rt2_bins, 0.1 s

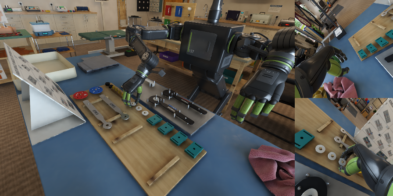R 561 -22 25, 4 -1 -100, 100 0 4, 24, tips 15 27 124, 23 66 125, 6 66 125, -10 41 59, -21 40 54. L 479 392 181, 0 1 -100, -100 -1 0, 24, tips 15 -27 125, 24 -67 125, 6 -67 125, -10 -40 66, -21 -39 60. Base. Camera 905 456 440, -57 -62 -55, -76 65 4

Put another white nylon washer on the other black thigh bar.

0 127 128 133 128 128 128 231 128 128 128 128 128 128 128 128 128 128 128 128 128 128 128 128 128 128 128 128 128 191 128 128 128 128 128 128 128 128 128 128 128 128 128 128 128 128 128 128
